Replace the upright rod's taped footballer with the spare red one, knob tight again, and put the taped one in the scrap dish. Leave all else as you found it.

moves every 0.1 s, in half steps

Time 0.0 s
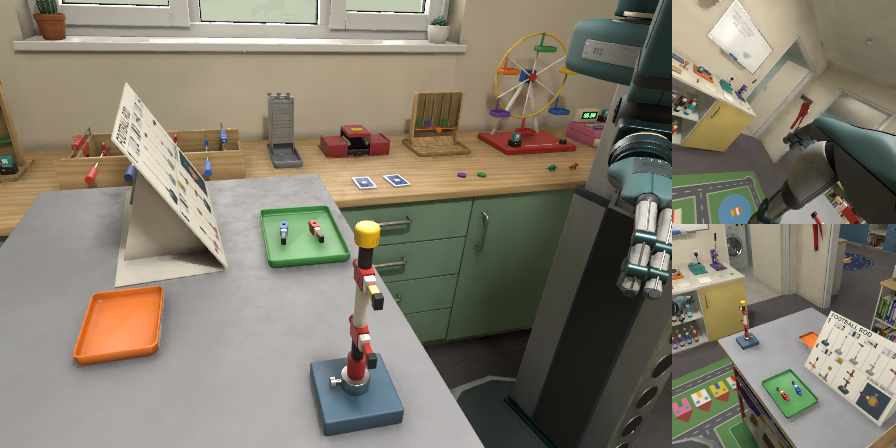C528 R578565346479588457454452425096t515488623i523605624m506606625e585450365

R500502500
hold
Ri501500500
Ri502500500m501500500
Rm502500500
Rm502500500
hold
Ri501500500
hold
Rt500501500i500499500m500499500
R482504496504504499500t500511501i500485501m500488500
R454506489509510495500t500512501i500485501
R424506484513514493500t500515501i500487500m500488500
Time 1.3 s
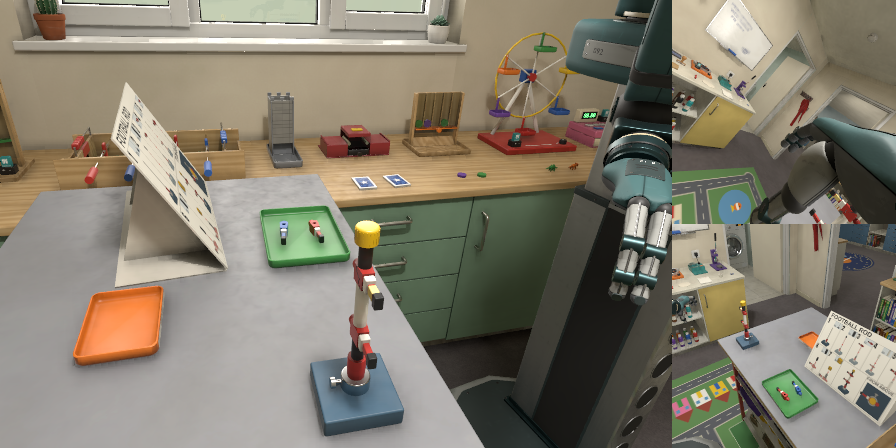C528 R576566345479589459452454425089t515494624i524596626m506600625e583448368

R404502487516518492500t500513500i500489500m500488500
R391492492518520490500t500513500i500488500m500488500
R387482500519522487500t500512500i500488500m500488500
R391474509517520488500t500510500i500495500m500489500
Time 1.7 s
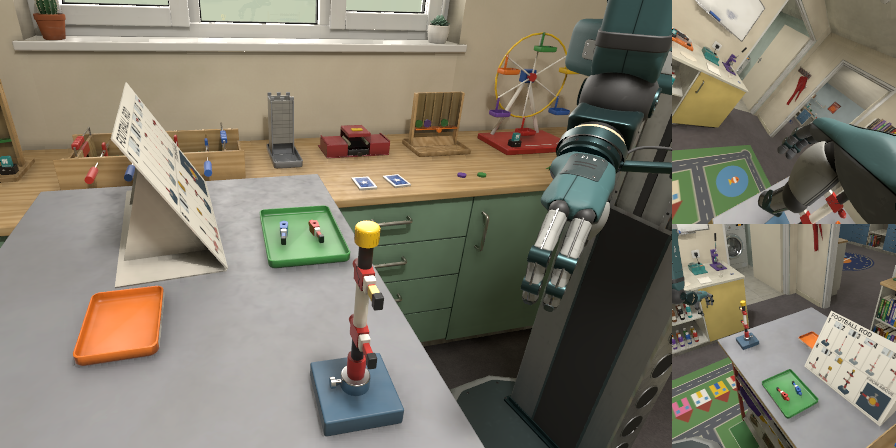C528 R556565343480594472439466428058t515510624i524581625m506585625e578437379

R394466518517520488500t500503500i500496500m500495500
R397458526517520488500t500502500m500496500
R401452533514520486500t500502500i500497500
R410448540512518487500t501514498i499493499m500492498
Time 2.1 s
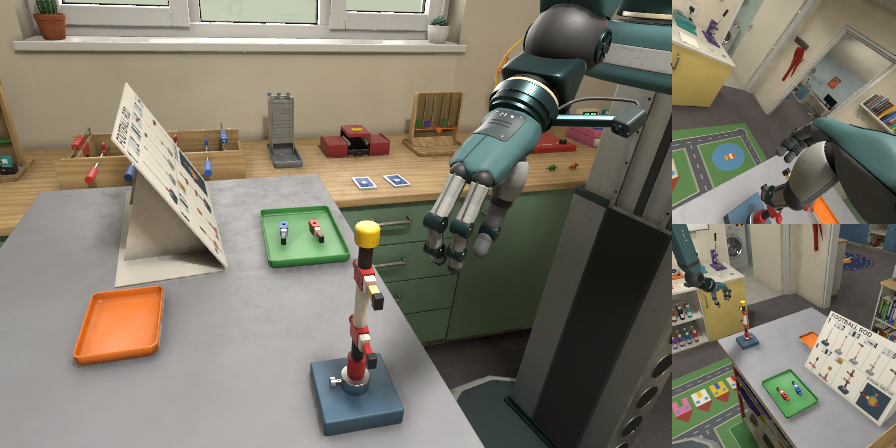C528 R532556348488598488425483436044t515517624i524575625m506577625e577426392

R417444546512516487500t500506499i500497499m500497499
R431448544511514490500t500498500i500502500m500501500
R449458537507510491500
R471476525504506494500
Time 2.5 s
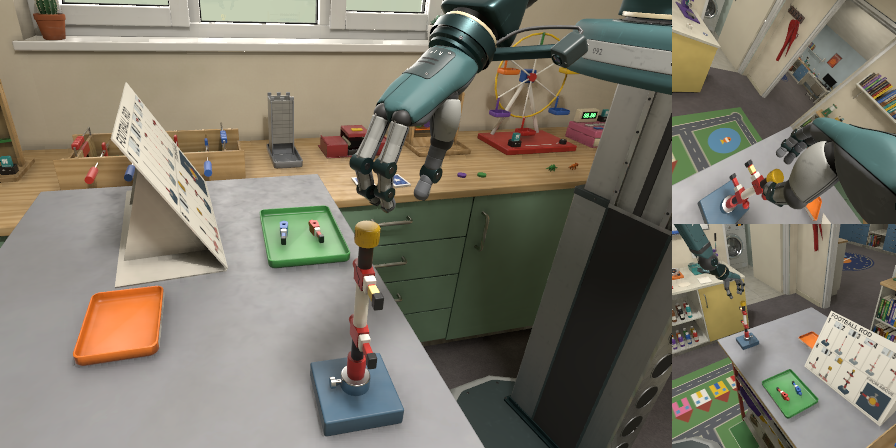C528 R518545356495600496418494444040t515520624i523575625m506575625e578419402

hold
R495500504
R498502501500500500500
hold
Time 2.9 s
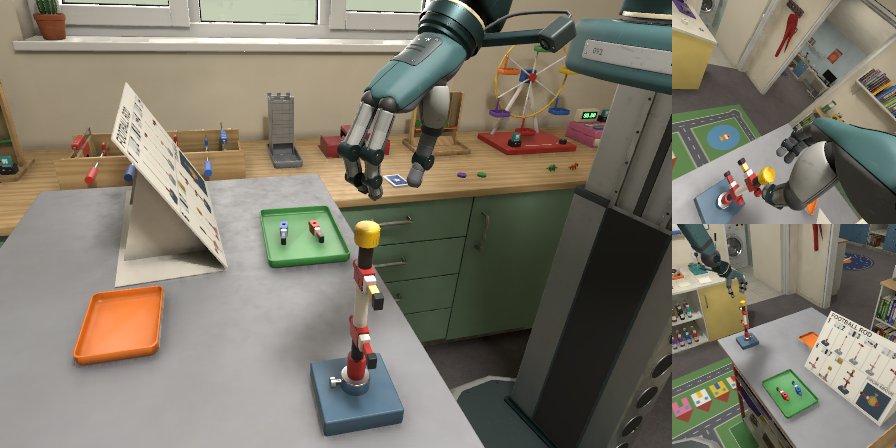C528 R516544357496600497417495445043t515518624i523576625m506576625e579418404

R496506499506500492500
R489508498514500480500
R483512495520500472500
R483512495521502469500
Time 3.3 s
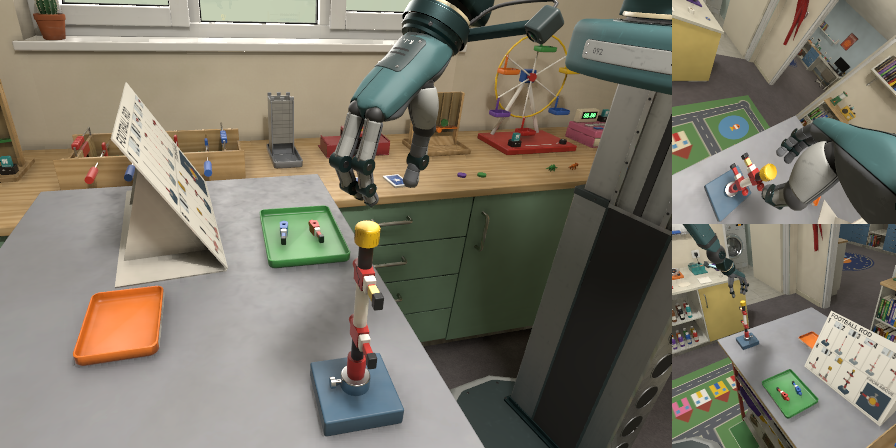C528 R515545357508600506417510445043t515518624i523576625m506576625e576420402

R485510495521502469500
R485510495521502469500
R483512495521500469500
R483514495521500469500
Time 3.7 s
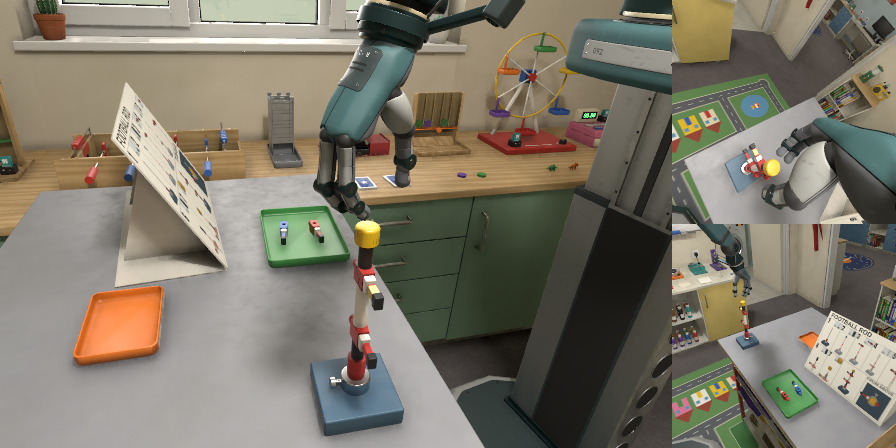C528 R513547357531593520422537449043t515518624i523576625m506576625e570427399

R485518495519502470500
R486522496519502470500
R490530497515500476500
R495538498508500487500
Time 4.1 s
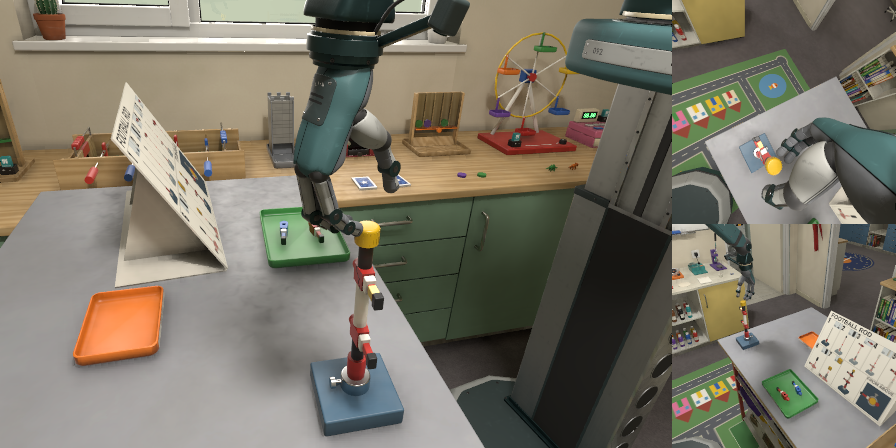C528 R511550356548582531431557455043t515518624i523576625m506576625e562440394

R498540501
R501540502
R500530500
hold
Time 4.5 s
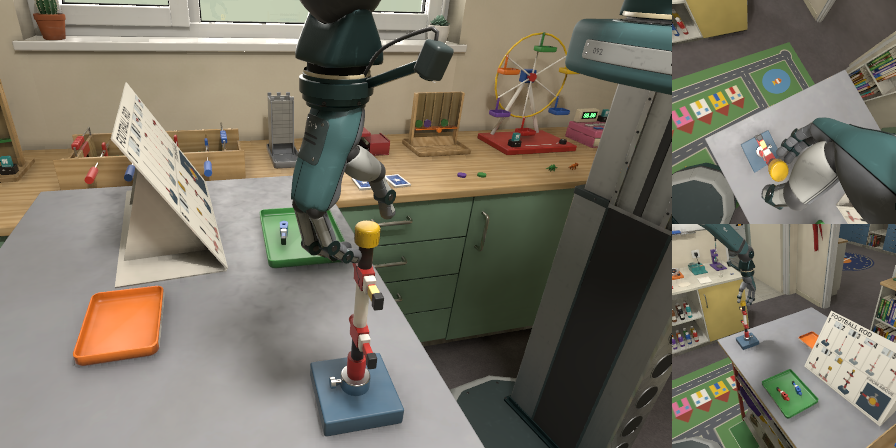C528 R510558356551580533433560457043t515518624i523576625m506576625e560445392

R500504500
Rt500501500i500499500m500499500
Rt500505500i500495500m500495500
hold
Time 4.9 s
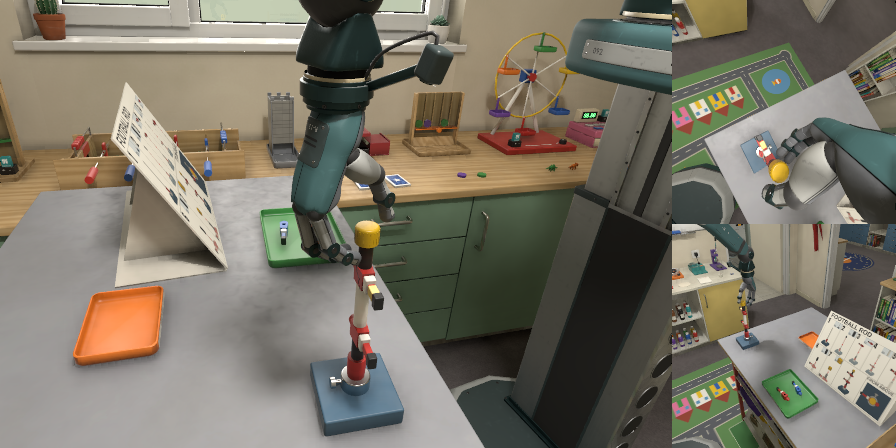C528 R510559356550580532433560457040t515519624i523574625m506574625e560445392

Rt500505500i500495500m500495500
Rt500504500i500495500m500495500
Rt500503500i500496500m500496500
Rt500504500i500496500m500495500
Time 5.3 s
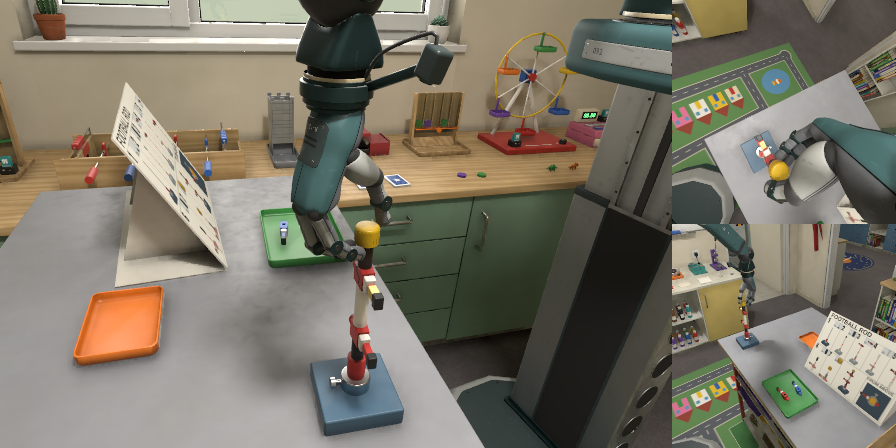C528 R510559356550580532433560457029t515524624i523569625m506569625e560445392

Rt500504500i500495500m500495500
Rt499500500i500499500m501500500
Rt500509498i500496499m500497498
Rt501518495i499492498m500493497
Rt502523493i499489497m499489496
hold
Rt502523493i498488496m500488496
hold
Rm500489496
Ri498489497
hold
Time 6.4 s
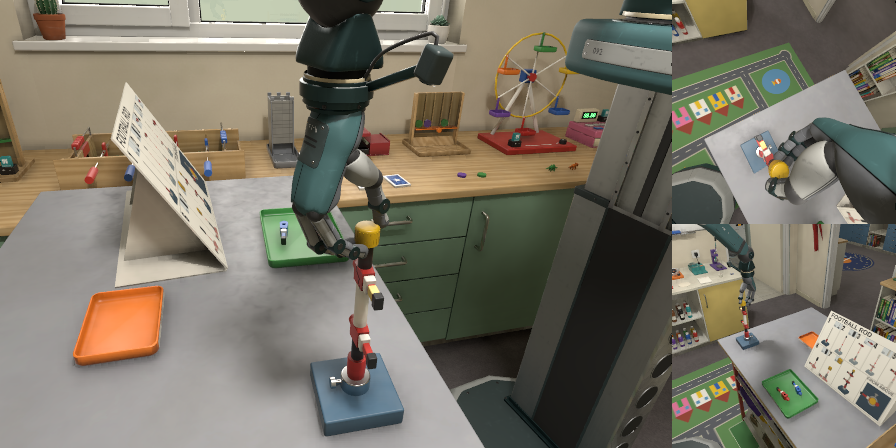C528 R510559356550580532433560457023t515527624i524565625m506565625e560445392

R501500497500480500500
R504500494500448500500
R508502493500418500500
R510502492500396500500
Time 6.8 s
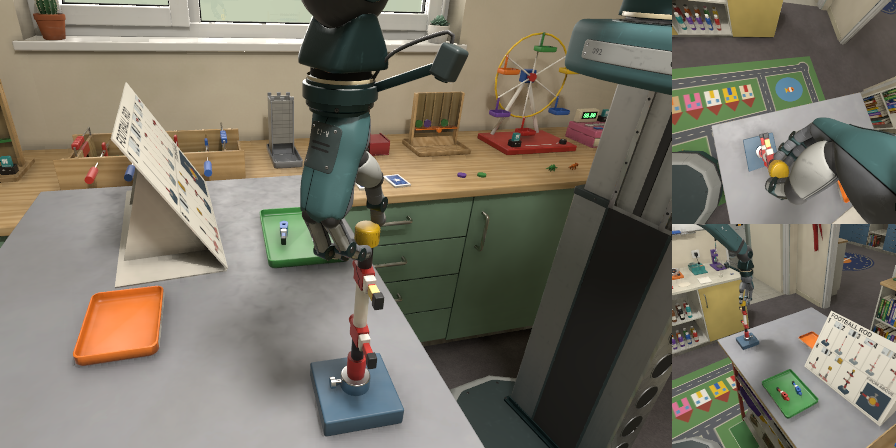C528 R510558356541580544446560441023t516527624i524565625m506566625e561445391

R513502493500388500500
R514502497500386500500
R513500500500386500500
R513500502502386499500
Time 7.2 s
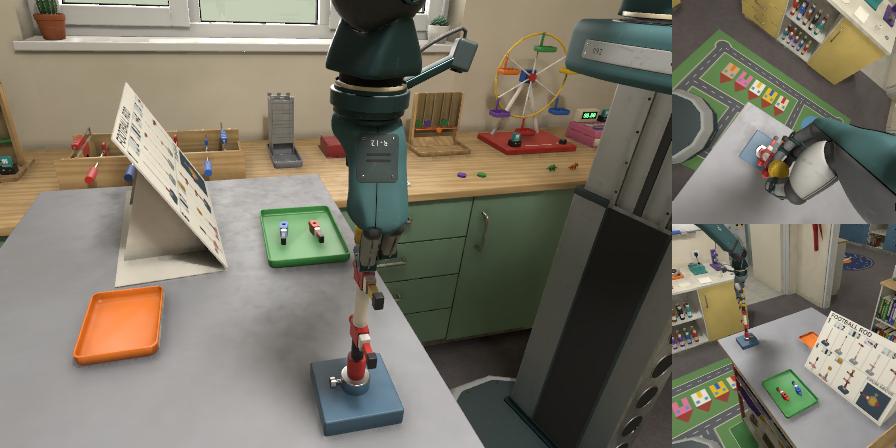C528 R511558356489580559513560421023t516527624i524565625m506565625e564443388

R512502504502388499500
R511502507502390499500
R510500509500390500500
R508500510500392500500
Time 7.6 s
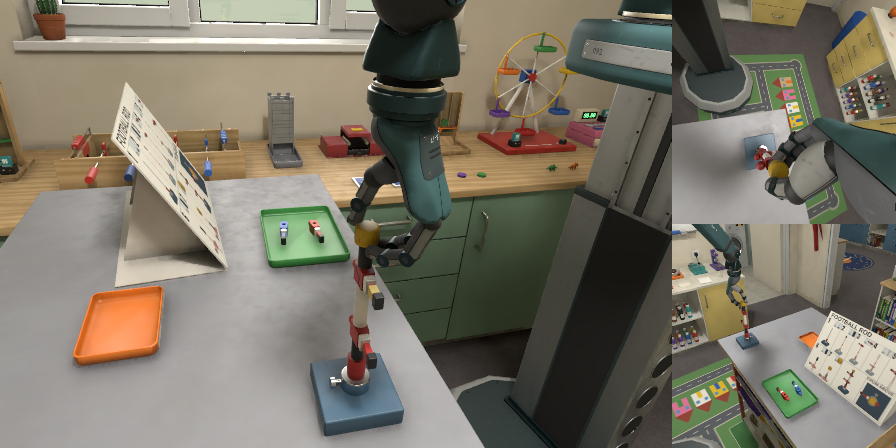C528 R511559356453580538562560450023t516527624i524565625m506565625e567439389

R506502511502394499500
R504500511502396499500
R502500512502406499500
R501500510500418500500t501522493m500490496
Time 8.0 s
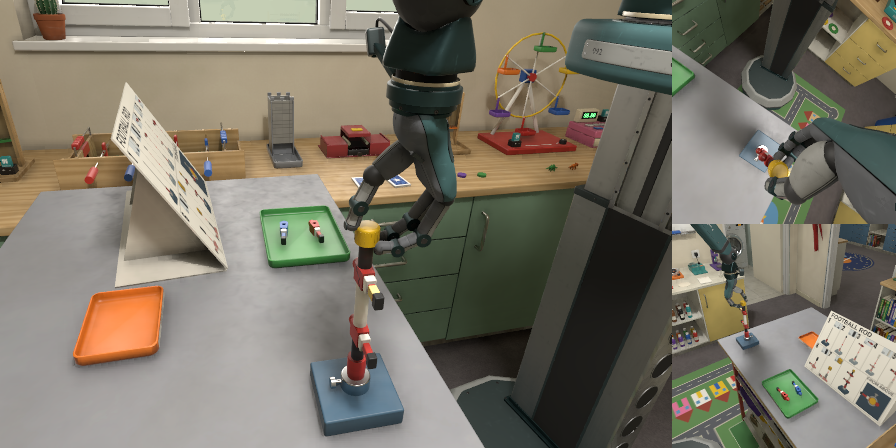C528 R512558357441580490579560513023t516527624i524565625m506565625e568435391

R500500506500444500500t500511497i499495498m500495498
R501502504500474500500t499500500i500501500m500501500
Rt500498500i500502500m500502500
Rt500496500i500504500m500504500
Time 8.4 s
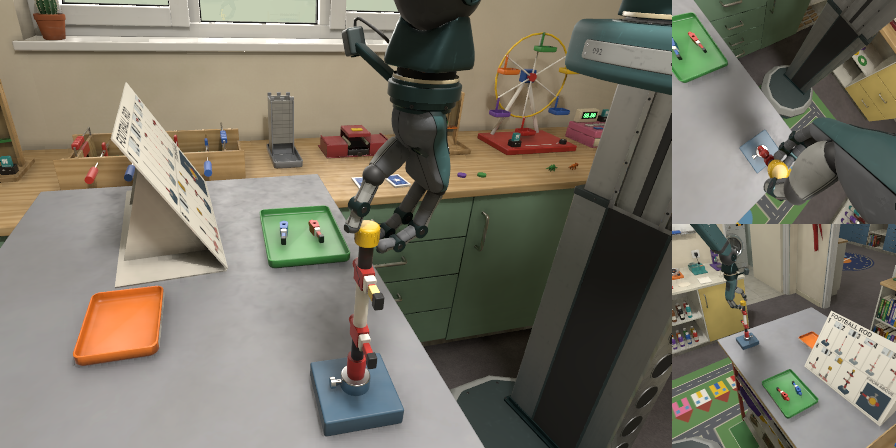C528 R512558357445580475572561533026t517525625i524566625m506566625e568434392

Rt499494500i500507500m500507500
hold
Rt499498500i500503500
hold
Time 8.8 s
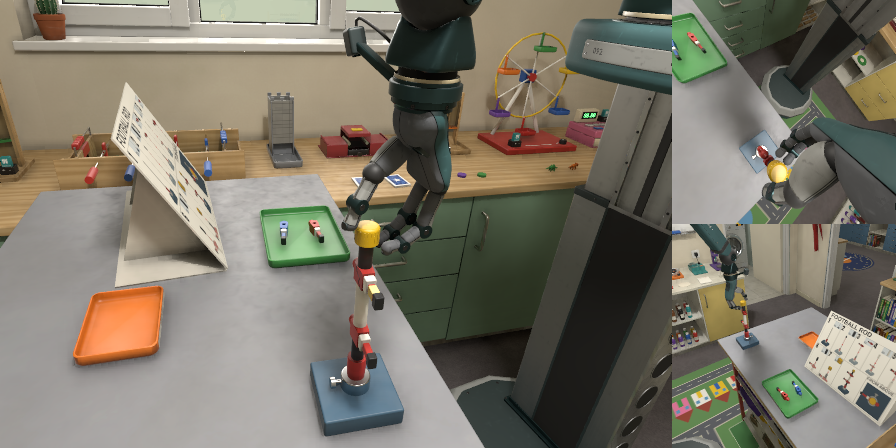C528 R512558357445580475573560533038t516520625i524573625m506573625e568434392

R499502498500520500500
R501500496500548500500
R501502491500574500500
R500502489500594500500
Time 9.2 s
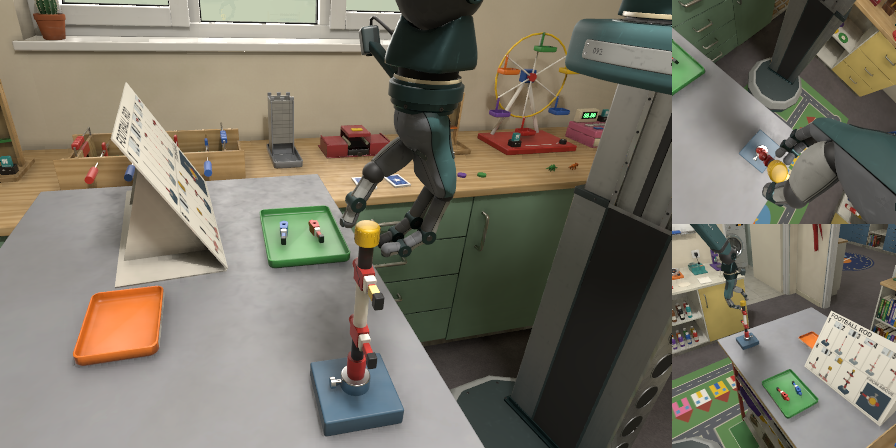C528 R512558357440580493579560509038t515520625i524573625m506573625e568435391

R498502488500606500500
R496502489500608500500
R494504489500610500500
R493502492500612500500
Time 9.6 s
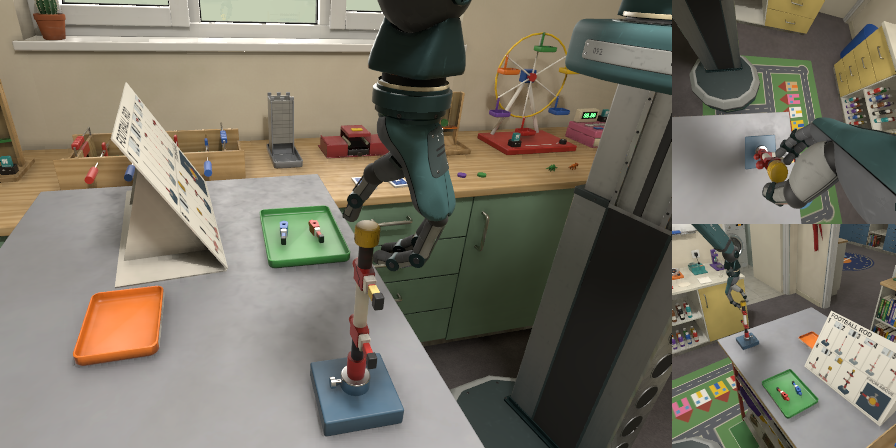C528 R512558356449580533567560457038t515520625i524573625m506573625e567440388

R489502493500614500500
R488502496500614500500
R487502498500616500500
R487502500500618500500
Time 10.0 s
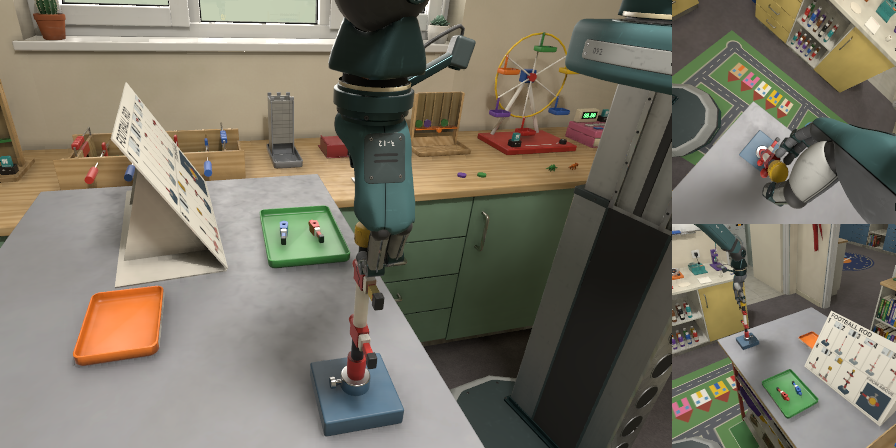C528 R511558356497580560504560420038t515520625i524573625m506573625e563444388

R489502504500618500500
R487502507501618502500
R489502510501618502500
R493502509501618502500
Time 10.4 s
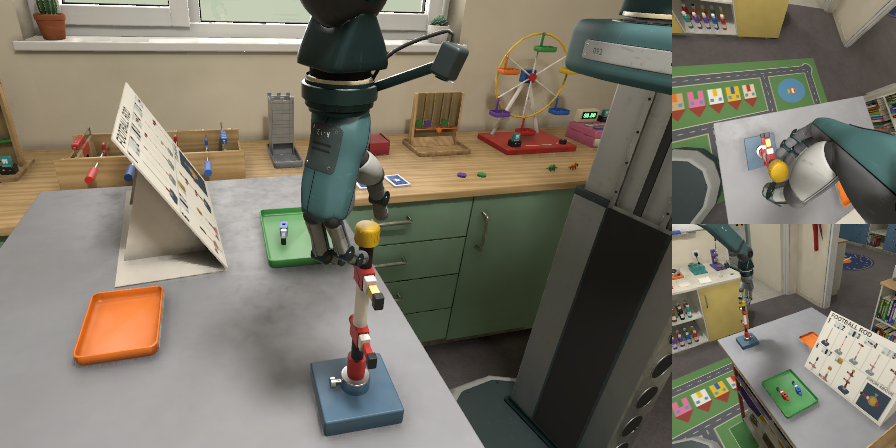C528 R510558356540580546448561440038t515520625i524573625m506573625e560446392

R495502510500616500500
R498502511500616500500
R498500513501616502500
R501502515501614502500
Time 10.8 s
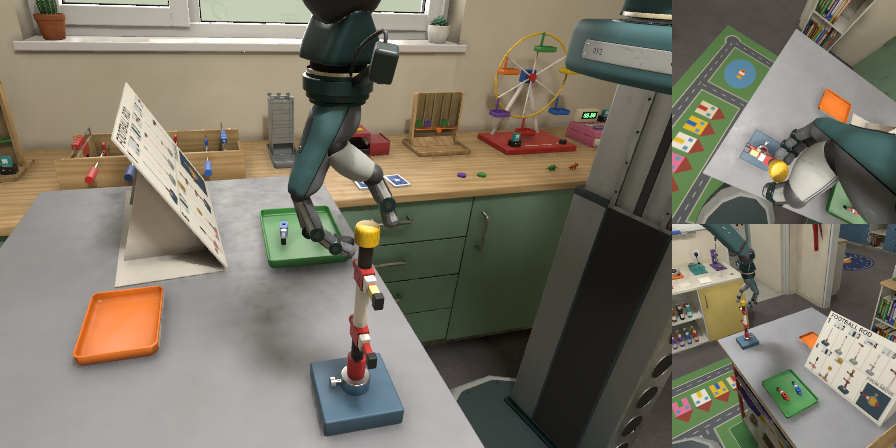C528 R510558357561580500420561500038t515520625i524573625m506573625e560442396

R504502511500612500500
R508502510500612500500
R509502507500610500500
R511502507500608500500
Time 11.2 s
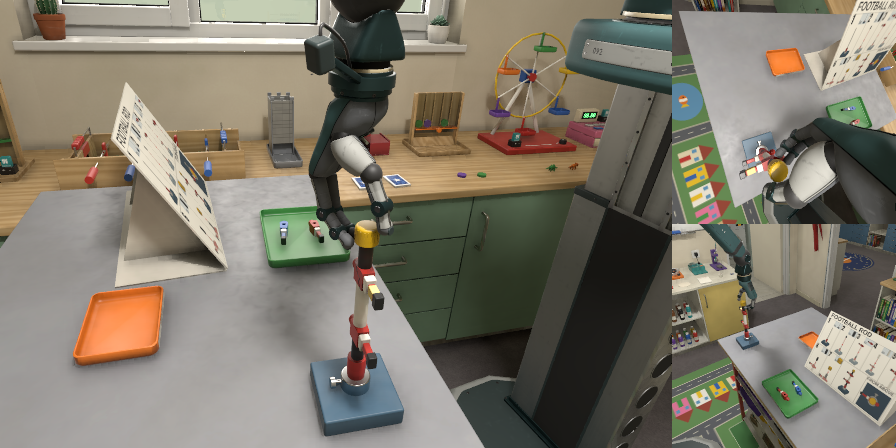C528 R511558357536580452452560564038t515520625i524573625m506573625e562437398

R510502505500606500500
R511502502500606500500
R511502500500604500500
R512502498500602500500
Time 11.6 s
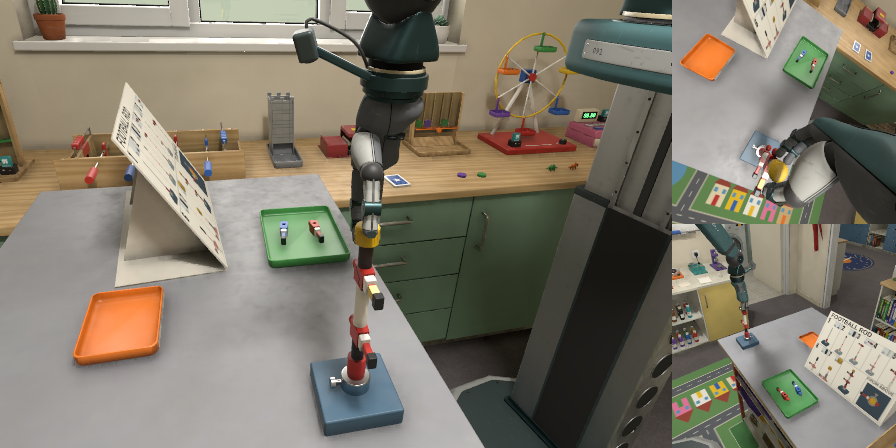C528 R511558358492580440510560579038t515520625i524573625m506573625e566433397

R509502497500594500500
R507502495500582500500t500503500i500499500m500499500
R506502498501556497500t500506500i500495500m500495500
R502502499501526497500t500506500
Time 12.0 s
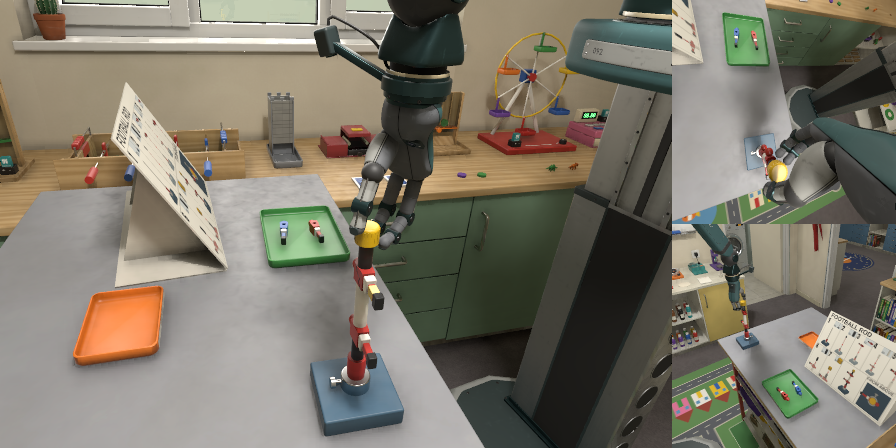C528 R512558357461580454552560561034t516523625i524572625m506572625e568433395

R500502500500506500500t500505500i500495500m500495500
Rt499500500i500495500m500495500
Rt500499500i500495500m500495500
Ri500494500m500495500
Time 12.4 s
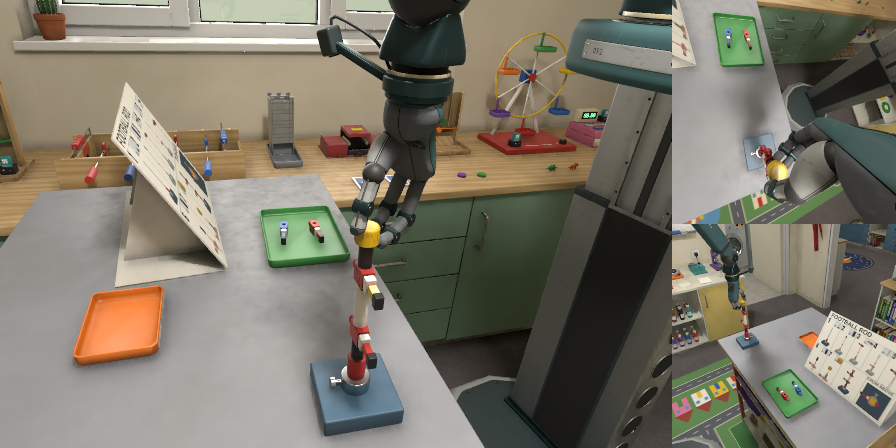C528 R512558358460580455554560559026t515523625i524565626m506564626e568433394

Ri499500500m500498500
Rt501512497i499496498m500497498
Rt502521495i498492497m500493497
Rt502526492i498488496m500490495
hold
Ri498487497m500489496
Rm499490496
Ri499487496
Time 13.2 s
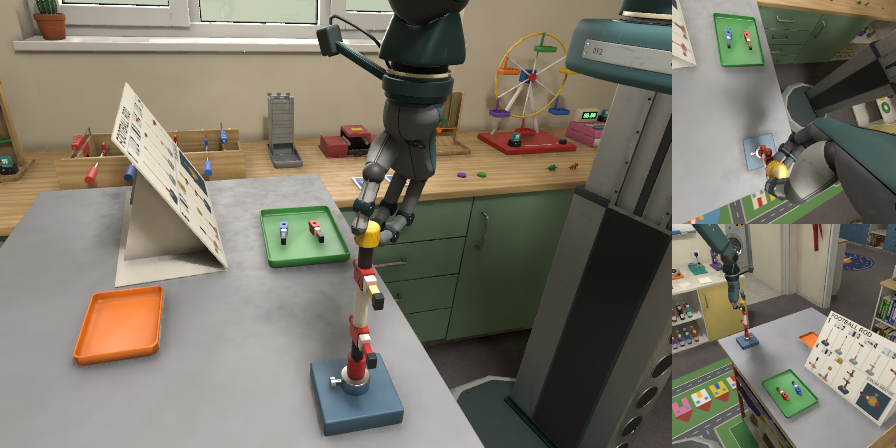C528 R512558357460580455554560559022t515527624i524564626m506563625e568433394

hold
R498504501500482500500t501521493i499489496m500493497
R494504502500454500500t501519494i498491497m500494498
R491504503500426500500t501517495i498492497m500495498
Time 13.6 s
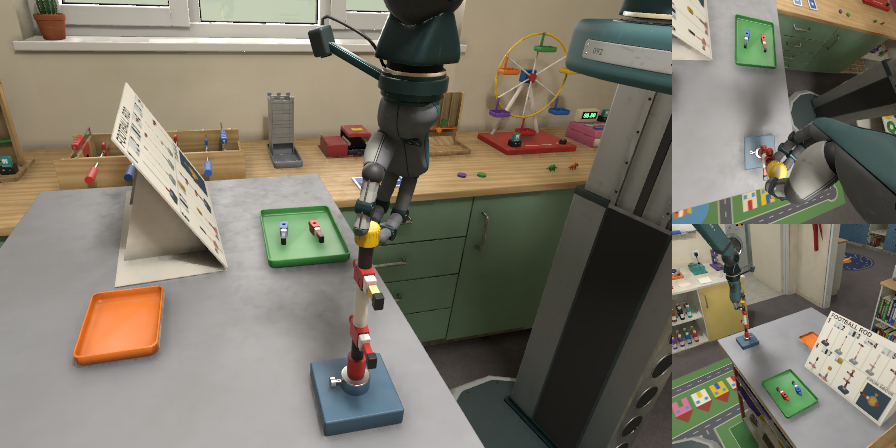C528 R512558358471580448540560570022t515526624i524564625m506562624e567433395

R489504504500408500500t501516496i498492498m500496499
R488504502498398501500
R487504498498396501500t500515496
R488504496498394501500
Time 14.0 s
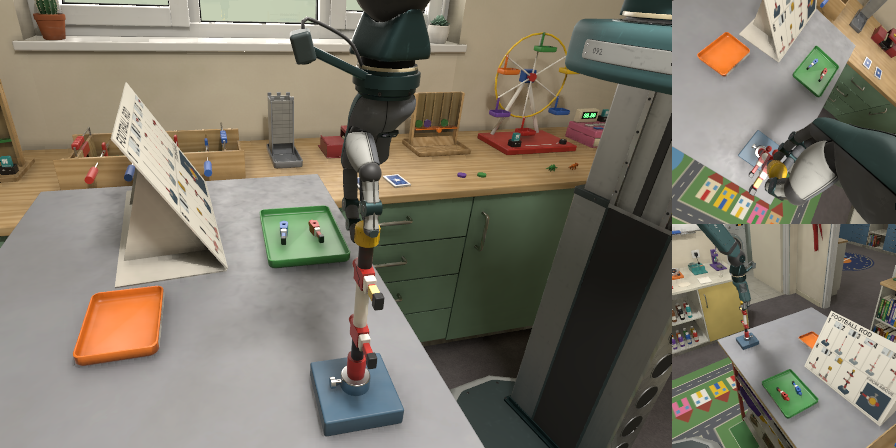C528 R511558358513580441483560578022t515526624i524565626m506563624e564434398

R489504493500392500500i499492498m500496499
R490504491500390500500t500514497
R492504490498390501500
R493504487498388501500
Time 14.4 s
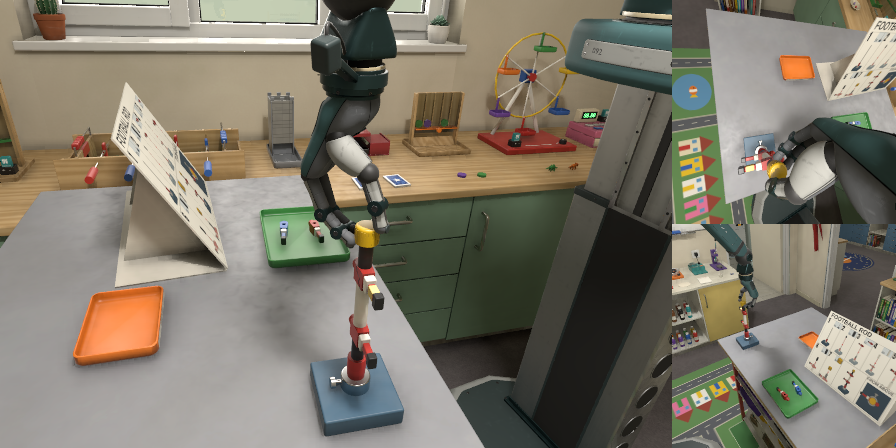C528 R510558357548580463437560549022t515527624i525565626m506563625e561438398

R497504486498386501500
R501504485500384500500
R504504486500384500500
R508504487500382500500
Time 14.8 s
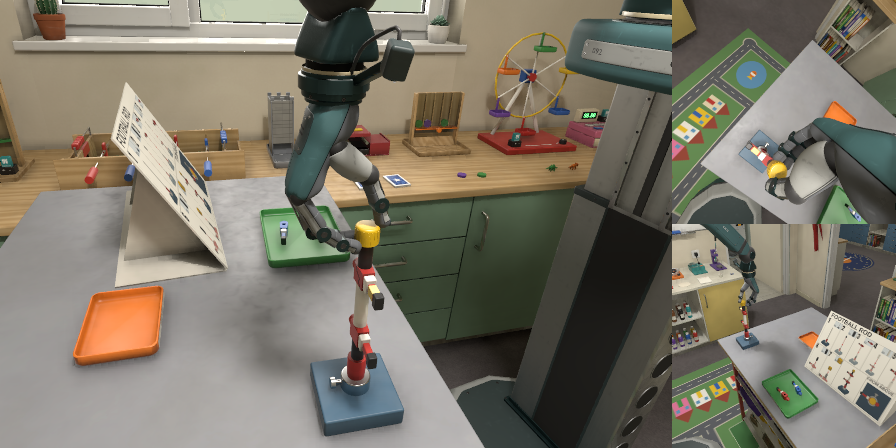C528 R510558356558580516423560478022t515527625i524565626m506563625e559443395

R511504488500382500500
R513504489500382500500
R514504491500380500500t500513497
R515506495500380500500
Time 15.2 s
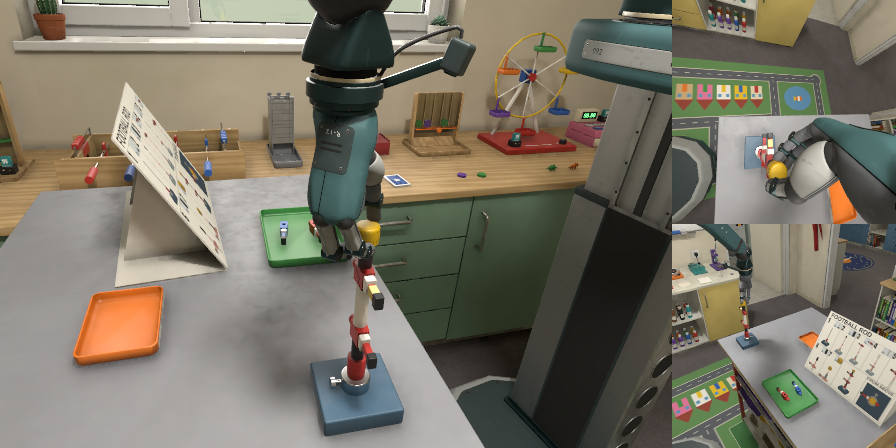C528 R510558356524580554467560427022t514527625i524564626m506563625e561445390

R516506498502380499500
R516504503502382499500
R517504505502382499500
R513504508502384499500
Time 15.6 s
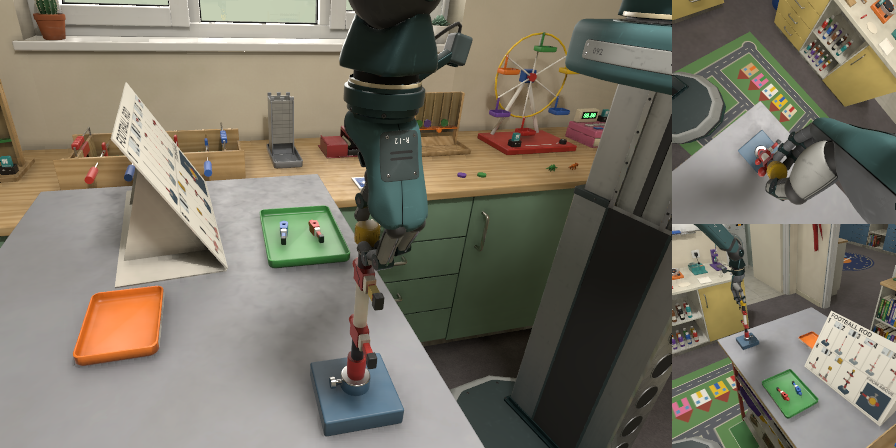C528 R511558355474580554533560427022t514526625i524564626m506563625e565442388

R512504511502384499500
R508504512502386499500
R507504513502388499500t502514496m501497499
R503504514502392499500
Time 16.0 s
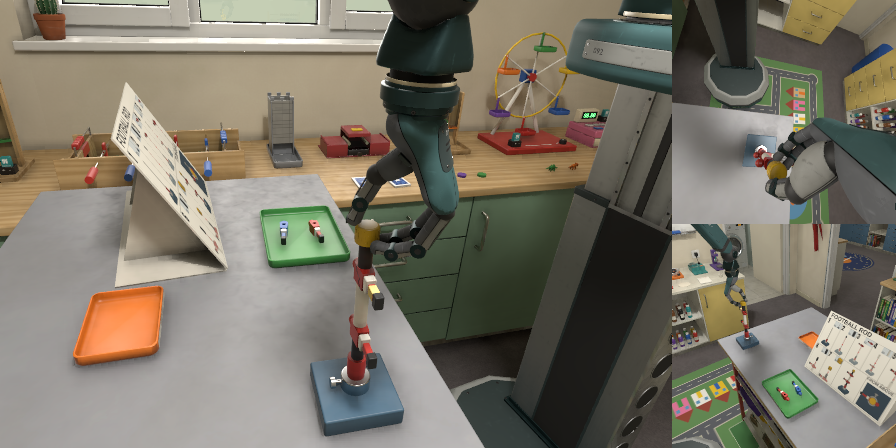C528 R512558356442580518576561476022t515526625i524564626m506563625e568437389

R501504515502392499500
R498504513502402499500
R497504510502416499500t501513497
R496504508500444500500t501506499i499497499m500498500
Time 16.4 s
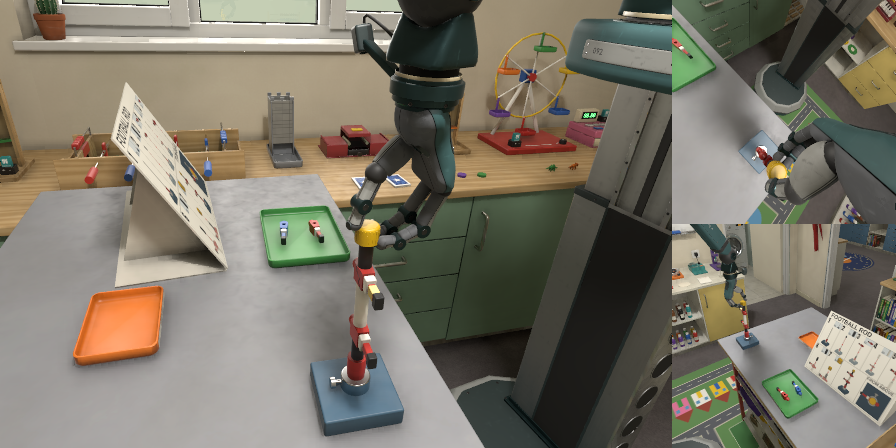C528 R512558357444580479575560528022t515526625i525564626m507563625e569434392

R497504503500474500500t499500500i500501500m500501500
Rt500498500i500503500m500503500
Rt500496500i500504500m500505500
Rt500493500i500509500m500509501
